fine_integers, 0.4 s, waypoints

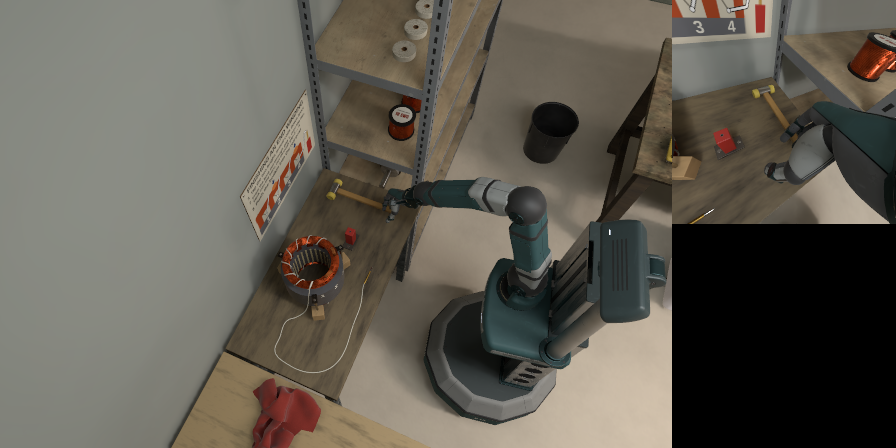R 525 -173 926, 29 38 -88, 42 -87 -24, 25, tips 15 19 124, 15 74 125, 7 44 74. Base. Camera 376 693 2517, 17 -44 -88, -97 -25 -6
52474,-17341,92625,-27090,-5420,-5225,2458,1511,1932,12391,1542,7427,12487,655,4353,7437,0,0,0

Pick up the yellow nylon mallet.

52790,-27734,81547,-26887,417,-8746,2488,1517,1906,12395,1539,7443,12489,656,4354,7390,1,0,0
